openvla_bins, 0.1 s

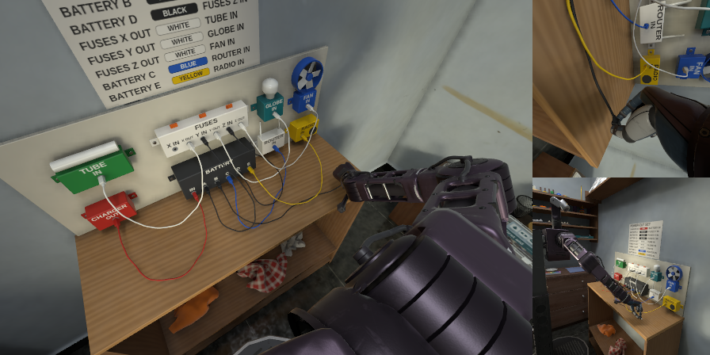R 281 10 831, 57 21 80, -54 -64 55, 0, tips 13 30 104, 13 49 105, 5 37 58, -8 34 52, -17 33 47. Base. Head -37 50. Camera 1500, 0 -64 -77

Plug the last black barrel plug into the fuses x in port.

113 131 114 126 124 116 2 128 129 128 128 127 127 128 128 128 128 128 127 128 128 128 128 128 128 128 128
